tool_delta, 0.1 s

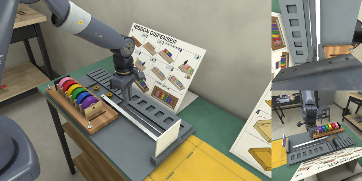R -24 528 623, 8 99 -7, -51 -2 -86, 12. Base. Camera 637, 1 61 79, 100 -1 0

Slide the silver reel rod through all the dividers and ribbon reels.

R550499518499502515500 B500500500
